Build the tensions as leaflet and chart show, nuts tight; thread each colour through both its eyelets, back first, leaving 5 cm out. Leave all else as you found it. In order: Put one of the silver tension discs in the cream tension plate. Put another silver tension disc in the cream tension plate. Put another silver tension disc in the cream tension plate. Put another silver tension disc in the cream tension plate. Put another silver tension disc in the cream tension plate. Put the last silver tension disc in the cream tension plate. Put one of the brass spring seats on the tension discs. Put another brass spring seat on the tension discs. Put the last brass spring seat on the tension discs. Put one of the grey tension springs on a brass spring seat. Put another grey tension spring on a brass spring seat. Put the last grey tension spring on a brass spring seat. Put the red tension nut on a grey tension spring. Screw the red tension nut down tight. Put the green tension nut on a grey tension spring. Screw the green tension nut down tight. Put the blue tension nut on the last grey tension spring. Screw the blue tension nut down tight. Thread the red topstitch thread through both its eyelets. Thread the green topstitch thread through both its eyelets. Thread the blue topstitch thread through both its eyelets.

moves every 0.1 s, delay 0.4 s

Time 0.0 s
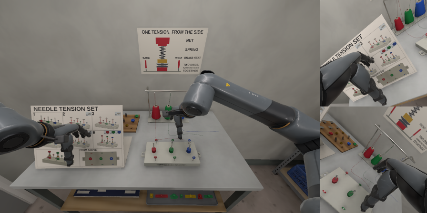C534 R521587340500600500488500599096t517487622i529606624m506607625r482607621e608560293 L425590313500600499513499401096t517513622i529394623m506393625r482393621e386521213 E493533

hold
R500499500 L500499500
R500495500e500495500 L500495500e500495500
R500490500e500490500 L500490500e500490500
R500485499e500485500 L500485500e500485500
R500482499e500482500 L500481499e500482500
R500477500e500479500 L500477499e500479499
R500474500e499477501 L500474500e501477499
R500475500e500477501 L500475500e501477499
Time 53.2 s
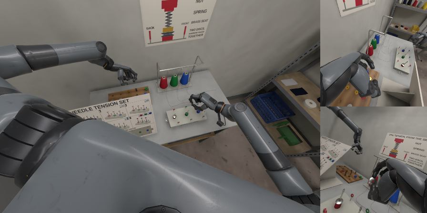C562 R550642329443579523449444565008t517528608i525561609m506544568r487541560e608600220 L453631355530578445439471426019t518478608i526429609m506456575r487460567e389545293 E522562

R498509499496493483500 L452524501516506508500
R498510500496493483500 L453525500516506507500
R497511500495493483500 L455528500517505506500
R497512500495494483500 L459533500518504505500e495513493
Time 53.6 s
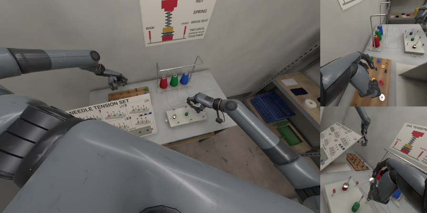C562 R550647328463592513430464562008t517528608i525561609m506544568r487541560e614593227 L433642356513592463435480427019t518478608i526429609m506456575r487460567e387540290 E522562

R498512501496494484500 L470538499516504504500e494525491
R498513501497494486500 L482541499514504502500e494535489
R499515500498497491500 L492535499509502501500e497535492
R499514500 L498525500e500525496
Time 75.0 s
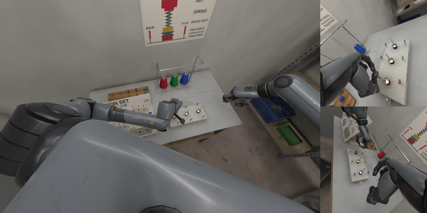C562 R600630324500600500414500551019t517522607i526571609m506544575r487540566e626568227 L525658322500600500448500414008t517472608i525438610m506456567r487459560e422602299 E522562

L501500499
L501502498
L501506498
L501509499
L500507500
L499505500
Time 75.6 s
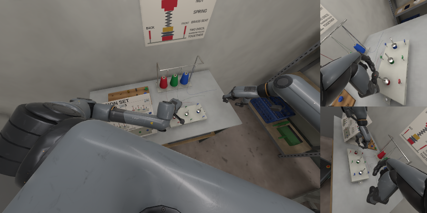C562 R600630324500600500414500551019t517522607i526571609m506544575r487540566e626568227 L526658322500600500448500414008t517472608i525438610m506456567r487459560e422602298 E522562

L499504500
L500504499
hold
hold
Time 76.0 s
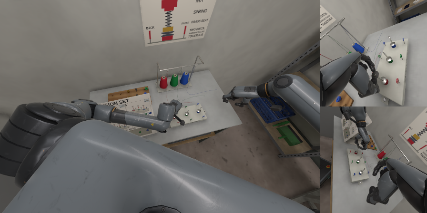C562 R600630324500600500414500551019t517522607i526571609m506544575r487540566e626568227 L526661322500600500448500414008t517472608i525438610m506456567r487459560e422603298 E522562

L500500500
hold
L500501500t501497499i500506497r500499499
L500508500e501499501
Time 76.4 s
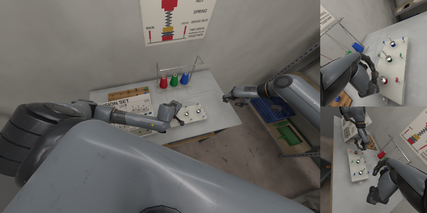C562 R600630324500600500414500551019t517522607i526571609m506544575r487540566e626568227 L526662322500600500448500414008t517472608i525438610m506456567r487459560e423603297 E522562

L500515500
L500518501
L500518500
L500514499
L500510500i500504498
L500505500t500499499i500501499
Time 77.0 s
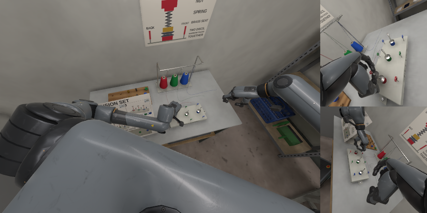C562 R600630324500600500414500551019t517522607i526571609m506544575r487540566e626568227 L526667322500600500448500414009t517472608i525438610m506456567r487458559e424604297 E522562

Lt500501500i500499500
Lt500502500i500498500
Lt500503500i500498500
Lt500504500i500496500m500500501r500500501
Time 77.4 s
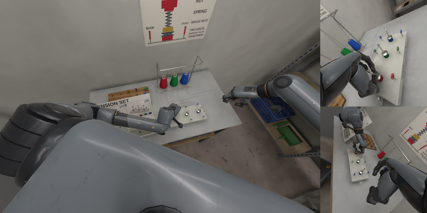C562 R600630324500600500414500551019t517522607i526571609m506544575r487540566e626568227 L526673322500600500448500414009t517472608i525438610m506456567r487458559e424605296 E522562

Lt500504500i501493500m500500504r500501504
Lt500502500m500500506r500501505
Li500497500m500500506r500501505
Lr500501504
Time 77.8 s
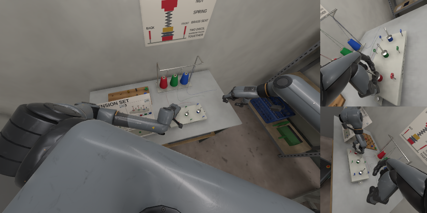C562 R600630324500600500414500551019t517522607i526571609m506544575r487540566e626568227 L526673322500600500448500414012t517475608i525436609m506456567r487458559e424605296 E522562

L500498500m500500502
L500490500m500500501
L500481500r500500501
L499475500e496493508
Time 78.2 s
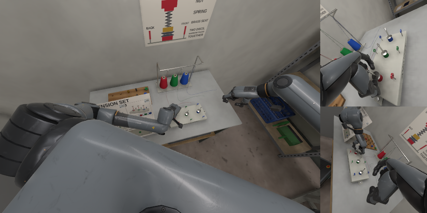C562 R600630324500600500414500551019t517522607i526571609m506544575r487540566e626568227 L526673322500600500448500414017t517477608i526430609m506456573r487459564e424605296 E522562

L499474500
L500473500498500501500
L499472502497501502500
L495473509493503506500
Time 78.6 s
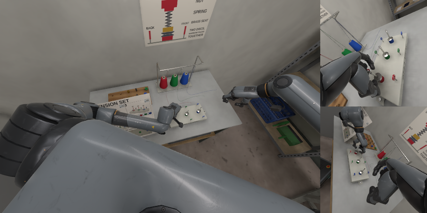C562 R600630324500600500414500551019t517522607i526571609m506544575r487540566e626568227 L526667322500600500448500414017t517477608i526431609m506456574r487460566e423603297 E522562

L489474517488505509500t500501500i500498500
L482479525485507509500
L476486531485509508500e489468522
L471493534486512506500
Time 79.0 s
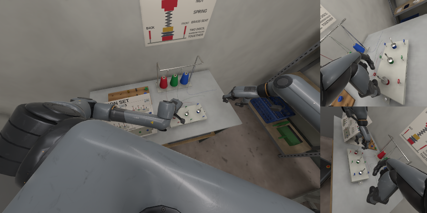C562 R600630324500600500414500551019t517522607i526571609m506544575r487540566e626568227 L525655323498600497447496415017t517477608i526431609m506456574r487460567e422600302 E522562

L467498534487513503500
L463503530489514500500
L461506525491516498500
L459509520493517496500
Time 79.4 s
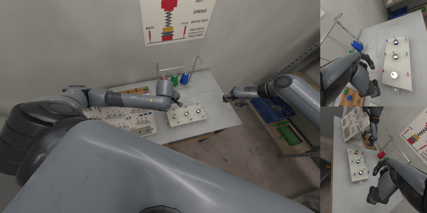C562 R600630324500600500414500551019t517522607i526571609m506544575r487540566e626568227 L516648333484596478440473425019t517478608i526429610m506456574r487460567e418587311 E522562

L456510515495517494500
L451512509497516493500
L448512504498516492500
L447510500500516492500
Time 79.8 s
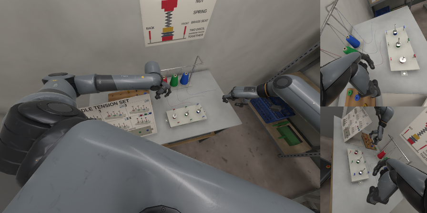C562 R600630324500600500414500551019t517522607i526571609m506544575r487540566e626568227 L500649345478592467425463446019t517478608i526429610m506456574r487460567e410577311 E522562

L447509497502515492500
L446508495503513492500
L445507494503512492500
L446506494504511493500
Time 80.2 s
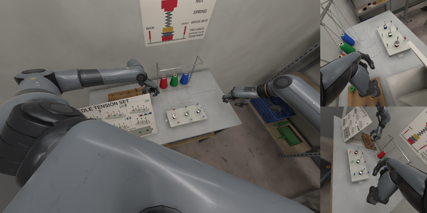C562 R600630324500600500414500551019t517522607i526571609m506544575r487540566e626568227 L478654349481593469410471468019t517478608i526429610m506456574r487460567e399569304 E522562

L446506493504510494500
L446506493505509494500
L445506493506508494500
L446506493507507495500e493487488
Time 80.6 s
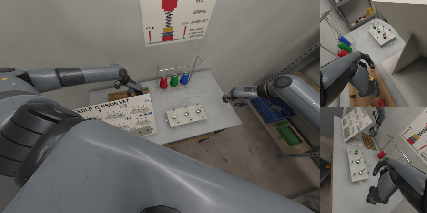C562 R600630324500600500414500551019t517522607i526571609m506544575r487540566e626568227 L455657347488596477403484484019t517478608i526429610m506456574r487460567e391560296 E522562

L447508493508506495500e494492488
L454513495509505496500e495501489
L463520495510504497500
L479522498507503499500
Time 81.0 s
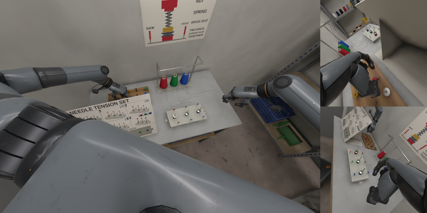C562 R600630324500600500414500551019t517522607i526571609m506544575r487540566e626568227 L432660344494599487400494495019t517478608i526429610m506456574r487460567e386554289 E522562

L493520499
L501512500
L502504500
hold
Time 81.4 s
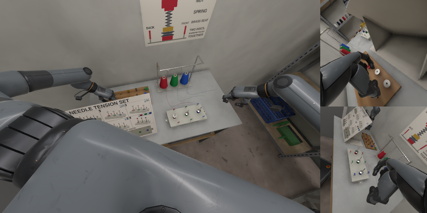C562 R600630324500600500414500551019t517522607i526571609m506544575r487540566e626568227 L414666342500600501400500501019t517478608i526429610m506456574r487460567e385556284 E522562

L500500499
hold
hold
L500509500
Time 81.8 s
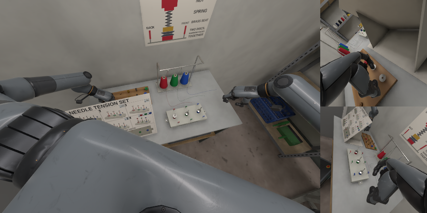C562 R600630324500600500414500551019t517522607i526571609m506544575r487540566e626568227 L413670342499600502400499502019t517478608i526429610m506456574r487460567e385560284 E522562

L500517499499499499500
L499520499
L499518500499500500500
L500515499
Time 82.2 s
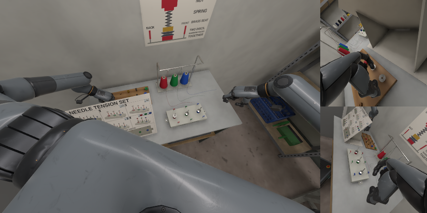C562 R600630324500600500414500551019t517522607i526571609m506544575r487540566e626568227 L413671343499600502400499502019t517478608i526429610m506456574r487460567e386561284 E522562

L501510500
L500505500
hold
hold
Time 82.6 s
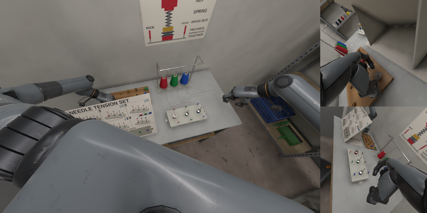C562 R600630324500600500414500551019t517522607i526571609m506544575r487540566e626568227 L413679342500600500400500502019t517478608i526429610m506456574r487460567e388569285 E522562

Lt500497500i500503500
Lt500495500i499506500
hold
Li499506500
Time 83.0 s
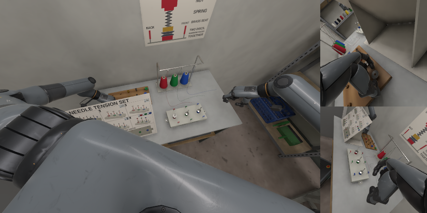C562 R600630324500600500414500551019t517522607i526571609m506544575r487540566e626568227 L413681342500600500400500502019t517478608i526429610m506456574r487460567e388570285 E522562

Li499506500
Lt500499500i499506500
Lt500498499i500501499
Lt500500499i500502498
Lt501498498i500504497m500500499r500500498
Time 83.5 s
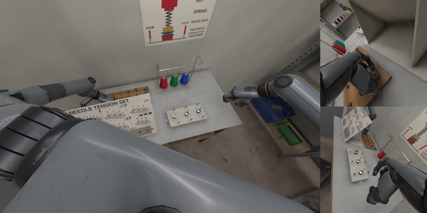C562 R600630324500600500414500551019t517522607i526571609m506544575r487540566e626568227 L413681342500600500400500502011t517473608i526436610m506456574r487460567e388570285 E522562

Lm500500497r500500497
Lt501497499i500505498
Li499506498m500500497r500500497
Lt500497499m500500497r500500497
